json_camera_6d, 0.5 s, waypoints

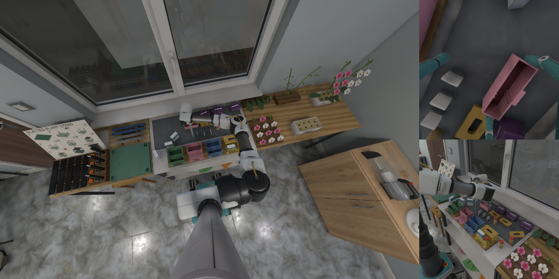R -157 -99 1229, 1 36 93, -23 -91 35, 145, tips 0 -84 199, 65 38 199, -66 39 199. Base. Camera 1930, 0 -36 -93
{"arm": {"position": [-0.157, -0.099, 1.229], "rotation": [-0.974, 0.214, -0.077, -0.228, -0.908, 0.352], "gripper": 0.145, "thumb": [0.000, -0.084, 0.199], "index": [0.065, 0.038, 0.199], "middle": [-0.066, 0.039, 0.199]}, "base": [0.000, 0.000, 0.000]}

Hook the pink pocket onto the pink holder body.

{"arm": {"position": [-0.141, -0.040, 1.139], "rotation": [-0.974, 0.215, -0.077, -0.228, -0.907, 0.353], "gripper": 0.129, "thumb": [0.000, -0.084, 0.199], "index": [0.049, 0.035, 0.201], "middle": [-0.050, 0.036, 0.201]}, "base": [0.000, 0.000, 0.000]}
